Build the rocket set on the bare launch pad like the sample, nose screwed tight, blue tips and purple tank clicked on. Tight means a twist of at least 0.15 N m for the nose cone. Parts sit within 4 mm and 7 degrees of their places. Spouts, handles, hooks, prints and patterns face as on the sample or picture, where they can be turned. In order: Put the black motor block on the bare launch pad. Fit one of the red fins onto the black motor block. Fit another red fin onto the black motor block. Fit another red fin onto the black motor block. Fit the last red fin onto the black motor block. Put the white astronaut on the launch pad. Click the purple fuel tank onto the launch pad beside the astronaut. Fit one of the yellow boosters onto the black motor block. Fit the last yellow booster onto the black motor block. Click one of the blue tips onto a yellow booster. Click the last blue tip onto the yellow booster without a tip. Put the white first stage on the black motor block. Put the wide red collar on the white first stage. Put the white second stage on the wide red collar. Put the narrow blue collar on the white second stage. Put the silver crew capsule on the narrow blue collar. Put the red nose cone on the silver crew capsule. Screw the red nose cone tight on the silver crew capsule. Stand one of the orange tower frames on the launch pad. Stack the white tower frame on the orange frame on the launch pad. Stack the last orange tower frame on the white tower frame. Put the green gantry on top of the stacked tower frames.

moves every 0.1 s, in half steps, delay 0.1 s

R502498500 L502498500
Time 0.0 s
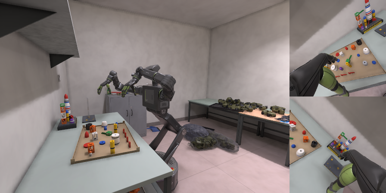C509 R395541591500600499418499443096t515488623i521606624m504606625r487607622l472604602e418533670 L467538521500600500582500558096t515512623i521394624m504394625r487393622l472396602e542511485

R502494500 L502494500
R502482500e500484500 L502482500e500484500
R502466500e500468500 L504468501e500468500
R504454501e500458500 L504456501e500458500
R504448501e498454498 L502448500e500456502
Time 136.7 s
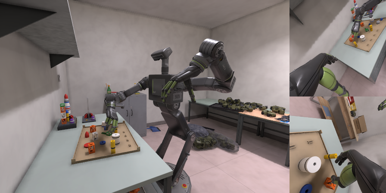C509 R444583446465589470565500424041t515519624i524575625m506575625r490540566l479539560e443548554 L537525381500600501600500495096t515512623i521394624m504394625r487393622l472396602e606509426

R543504439493480505500
R529504457495484503500
R517502475498490502500
R508502489
hold
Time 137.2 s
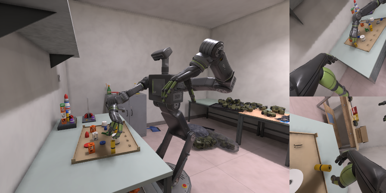C509 R453584432467587462576500435041t515519624i524575625m506575625r490540566l479539560e452546539 L537525381500600501600500495096t515512623i521394624m504394625r487393622l472396602e606509426

R501498504
hold
hold
R499502504
R499510504
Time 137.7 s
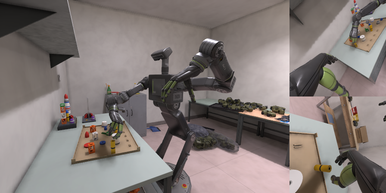C509 R453585432467587462576500435041t515519624i524575625m506575625r490540566l479539560e452547539 L537525381500600501600500495096t515512623i521394624m504394625r487393622l472396602e606509426

R501522504
R502530502
R502532502
R501528504
R501518504
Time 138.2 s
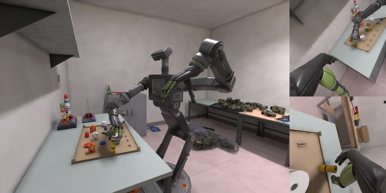C509 R453593432467587462576500435041t515519624i524575625m506575625r490540566l479539560e455550539 L537525381500600501600500495096t515512623i521394624m504394625r487393622l472396602e606509426

R499508504
R499502504
hold
R502498502
hold
Rt500504500i500497500m500496500
R501496504498498502500
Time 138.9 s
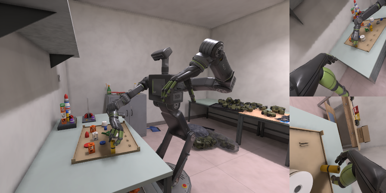C509 R453595432467587462576500435041t515519624i524574625m506574625r490540566l479539560e455551539 L537525381500600501600500495096t515512623i521394624m504394625r487393622l472396602e606509426

Rt500504500i500497500m500496500
R499498504500500500500t500503500i500497500m500496500
Rt500503500i500497500m500496500
Rt500503500i500497500m500496500
Rt500503500i500497500m500496500
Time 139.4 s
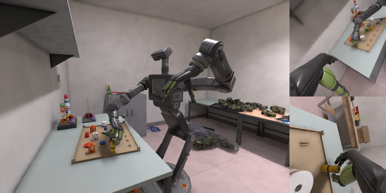C509 R452595433467586462576500435029t515524624i524569625m506567625r490540566l479539560e455551539 L537525381500600501600500495096t515512623i521394624m504394625r487393622l472396602e606509426

Rt500503500i500497500m500496500
Rt499503500i500497500m500496500
Rt499498500i500497500m500495500
Ri500497501m500501500
Rt500498500i500497500
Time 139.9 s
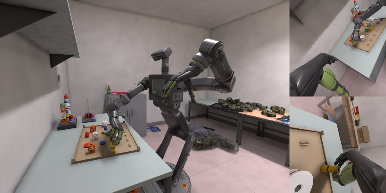C509 R452595432467586462576500435023t515525624i524564625m506562626r490540566l479539560e455551539 L537525381500600501600500495096t515512623i521394624m504394625r487393622l472396602e606509426

Rt501507499i499499500m500497499l500500499
Rt501514497i499497498m500492497r500500497l500500498
Rt502518496i499495498m500490497l501500497
Rt501516496i499493498r500500497
Rt501516496m500490497r500500497l501501497
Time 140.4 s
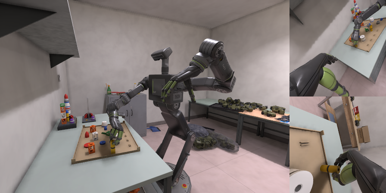C509 R452595433467586462576500435019t516528624i523563625m506562625r490540563l479539557e455551539 L537525381500600501600500495096t515512623i521394624m504394625r487393622l472396602e606509426

Ri499492498m499490496
R499496504t501517495r500500497l500500498
Rm499490495r500501497l500500498
Rt501518494l500500498
R501498504r500501498l500501498
Rr500501498
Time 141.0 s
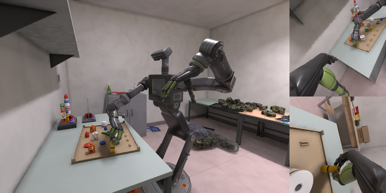C509 R452594433467586462576500435019t516528624i524563625m505562625r490541558l479540553e455551539 L537525381500600501600500495096t515512623i521394624m504394625r487393622l472396602e606509426

R501492504
R499480506e490486500
R489468512500504500500t500518495r499501499l500501499
R479460524500506500500
R463458541500508500500
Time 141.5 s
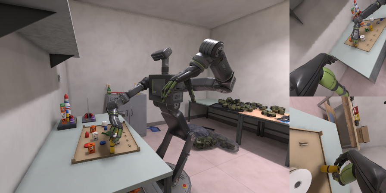C509 R451591434467586462575500434019t516528624i524563625m505562625r490542557l478541552e452549541 L537525381500600501600500495096t515512623i521394624m504394625r487393622l472396602e606509426

R448458557498512500500
R435460566498516500500
R430466571500516500500
R428470573502516500500
R428470573500518500500
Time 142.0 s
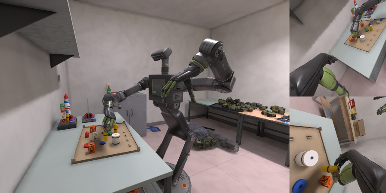C509 R436581449462586466567500426019t515528624i524563625m505562625r490542556l478541551e442547556 L536525381500600501600500495096t515512623i521394624m504394625r487393622l472396602e606509426

R428470573500518500500
R427472575500516500500
R427476575500516500500
R427482575500518500500e484484558
R433488570500516500500e487484553
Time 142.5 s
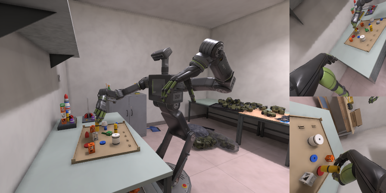C509 R416573470457586472554500416019t515528624i524563625m505562625r490542556l478541551e435545574 L537525381500600501600500495096t515512623i521394624m504394625r487393622l472396602e606509426

R439492561500514500500t499518495r500501500
R451496549500512500500
R467498534500508500500
R484498519502504500500
R494498509
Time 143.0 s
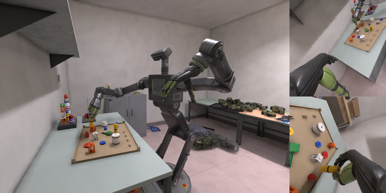C509 R401572485454586478543499410019t514528624i524562625m505562625r490543556l478541551e433542586 L537525381500600501600500495096t515512623i521394624m504394625r487393622l472396602e606509426

hold
hold
hold
B500496497
B498485488
R499498506498500500500 B495470475
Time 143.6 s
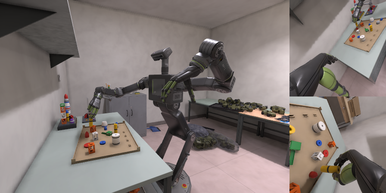C509 R400572486454586479542501409019t514528624i524562625m505562625r490543556l478541551e433542587 L536525381500600501600500495096t515512623i521394624m504394625r487393622l472396602e605509426

B493457465
B492449459
B491447457
B492452460
B494462469
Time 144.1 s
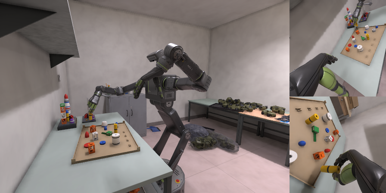C509 R380572534452586485528499404019t514528624i524562625m505562625r490543556l478541551e429542632 L499524411500600500598500480096t515512623i521394624m504394625r487393622l472396602e573509445

B496476480
hold
hold
hold
hold
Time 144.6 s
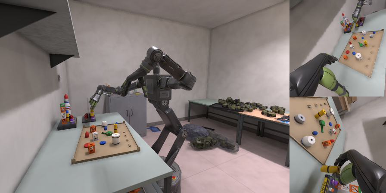C509 R377571548451586488524500403019t514528624i524562625m505562625r490543556l478541551e429542640 L490525419500600501597500476096t515512623i521394624m504394625r487393622l472396602e566509449

hold
hold
hold
hold
hold
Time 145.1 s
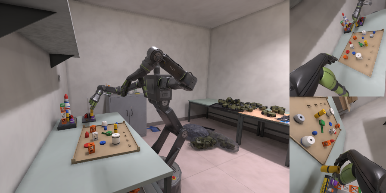C509 R376572549451586488524500403019t514528624i524562625m505562625r490543556l478541551e429542641 L489525420500600500597500476096t515512623i521394624m504394625r487393622l472396602e566509449

hold
R493496513500502500500t501518494m500489495
R484494529500506500500
R472490549500510498500
R460486565500512498500
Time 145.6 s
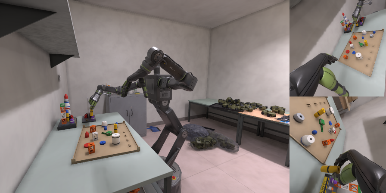C509 R375571551450586489522500402019t514528624i524562625m506562625r490543556l478541551e429542643 L489525419500600501597500476096t515512623i521394624m504394625r487393622l472396602e566509449

R449484577500516498500
R444484586501518496500
R440482592501518496500
R441484590500518498500
R449490581500518498500
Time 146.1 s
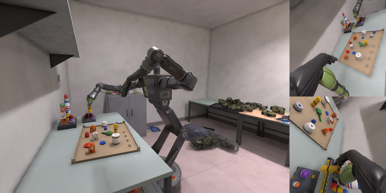C509 R361567573452588496507500400019t514528624i524562625m506562625r490543556l478541551e430538651 L489525419500600501597500476096t515512623i521394624m504394625r487393622l472396602e566509449

R455494568500514498500
R467498550500510500500
R481498533500508500500
R492500517
hold
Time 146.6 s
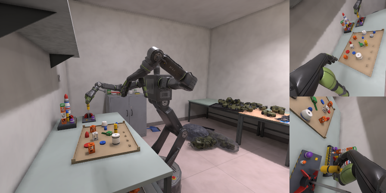C509 R350566589453588502495500400019t514528624i524562625m506562625r490543556l478541551e431536655 L489525419500600501597500476096t515512623i521394624m504394625r487393622l472396602e566509449

R502498500
hold
hold
hold
R502500502
R502504502498500500500
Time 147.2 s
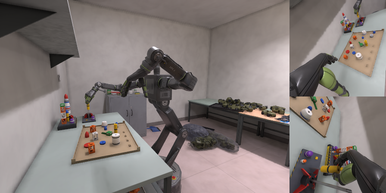C509 R350567590453588502495500400019t514528624i524562625m506562625r490543556l478541551e431536655 L489525419500600501597500476096t515512623i521394624m504394625r487393622l472396602e566509449

R502508502
R501510504
R502510502
R502508502498500500500
R502508502t502518494
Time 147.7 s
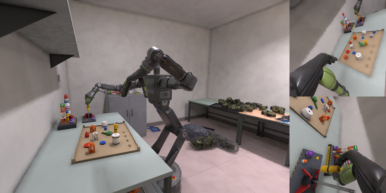C509 R350569590454589502494499400019t514528624i524562625m506562625r490543556l478541551e431537655 L489525419500600501597500476096t515512623i521394624m504394625r487393622l472396602e566509449

hold
hold
R502498502
R502508502e498496500
R502520502
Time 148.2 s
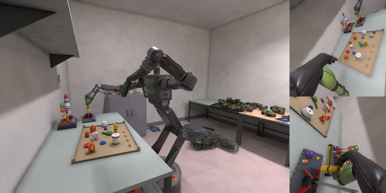C509 R350570590454589501495498400019t515528624i524562625m506562625r490543556l478541551e432538655 L489525419500600501597500476096t515512623i521394624m504394625r487393622l472396602e566509449

R502536502
R502552500
R502560502
R502560502
R502552500
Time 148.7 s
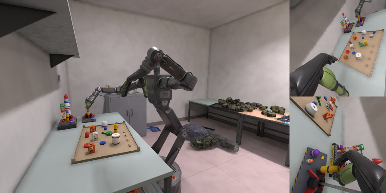C509 R349582590454589501495499400019t515528624i524562625m506562625r490543556l478541551e433542654 L489525419500600501597500476096t515512623i521394624m504394625r487393622l472396602e566509450

R502538500
R502522502
R502510500
hold
hold
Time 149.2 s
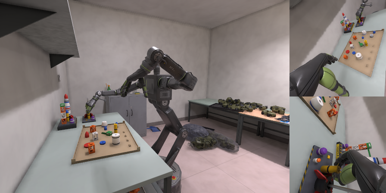C509 R349592590454589501494498400019t515528624i524562625m506562625r490543556l478541551e434546653 L489525419500600501597500476096t515512623i521394624m504394625r487393622l472396602e566509450

Rt501514496i499495498m500492496
R502498502t500505499i500498499m500497499
Rt500499500i500501500m500501500
Rt500497500i500503500m500503500
Rt500496500i500505500m500505500
R502498502t500493500i500508500m500510500r500499502l500500503
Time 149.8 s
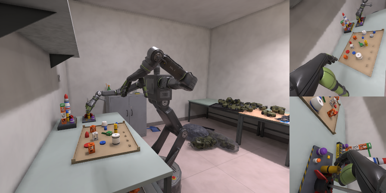C509 R349592590454589501495498400024t515525624i524564625m506564625r490543556l478541551e434546652 L489525419500600501597500476096t515512623i521394624m504394625r487393622l472396602e566509450

Rt500496500m500508500r500498506l500499503
Rm500504500r500499504l501498506
R502496502t500498500i500504500m500503500l501499503
R502484502r500500502l500500503
R502472500l500500502
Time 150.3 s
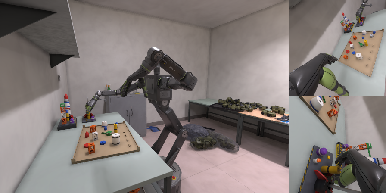C509 R349592590454589501495498400037t514520624i524572625m506573625r490541561l478540556e434546653 L489525419500600501597500476096t515512623i521394624m504394625r487393622l472396602e566509450

R509458494500500498500r500500502
R522450484i500500501r500500502l501500501
R537452469499500496500r500500502l501500501
R550462453500500492500r500500502
R563478441500500490500l500499501e493492493
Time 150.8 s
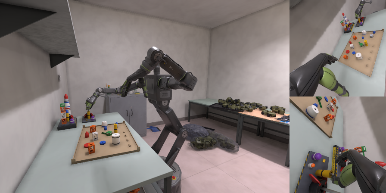C509 R354581585455589501495498400041t514519624i524575626m506575625r490541564l479540559e433542655 L489525419500600501597500476096t515512623i521394624m504394625r487393622l472396602e566509450

R573492433500500488500r500499501e494498489
R576496430498500487500r500499501e494504480
R576498428498500487500
R576500428498500489500
R578500430500498490500
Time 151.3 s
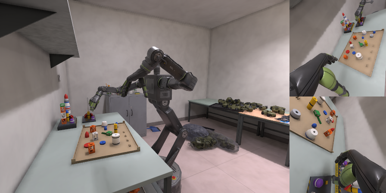C509 R373579566465594501494499400041t514519624i524574626m506575625r490540566l478539560e432542651 L489525419500600501597500476096t515512623i521394624m504394625r487393622l472396602e566509449

R578500430500498488500
R576498430498500487500
R576498430498500487500
R576500430498500487500
R576500430498500489500
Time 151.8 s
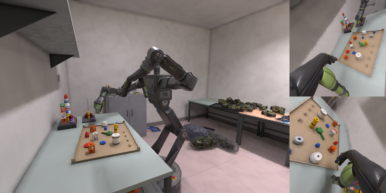C509 R394579546476597501495499400041t514519624i524574626m506575625r490540566l478539560e430546639 L489525419500600501597500476096t515512623i521394624m504394625r487393622l472396602e566509450

R576498430500500490500
R576498430500500488500e499504436
R576500430498500487500
R575500432498500489500
R575500432500500490500
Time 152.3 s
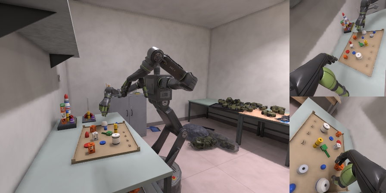C509 R416580525487599500495500400041t514519624i524574626m506575625r490540566l478539560e430549622 L489525419500600501597500476096t515512623i521394624m504394625r487393622l472396602e566509449

R575502432500500488500
R573504433498500489500
R563510441498500491500
R550514453500500492500
R535512470
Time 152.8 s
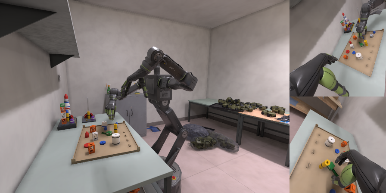C509 R435582506497600500495500400041t514519624i524574626m506575625r490540566l478539560e435552604 L489525419500600501597500476096t515512623i521394624m504394625r487393622l472396602e566509449

R522508484498500498500
R511504496
R504500501
hold
hold
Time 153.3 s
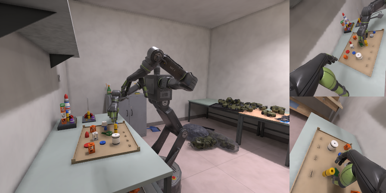C509 R441585501499600500494500400041t514519624i524574626m506575625r490540566l478539560e438553599 L489525419500600501597500476096t515512623i521394624m504394625r487393622l472396602e566509449

R500504502
R499510504
R501522504
R501530504
R499532504
R499530504
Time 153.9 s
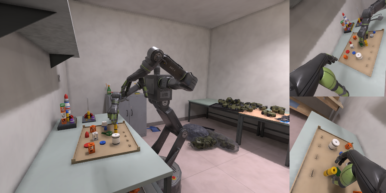C509 R441589501500600500494500400041t514519624i524574626m506575625r490540566l478539560e439555600 L489525419500600501597500476096t515512623i521394624m504394625r487393622l472396602e566509449

R502520502
R502508502
hold
hold
hold
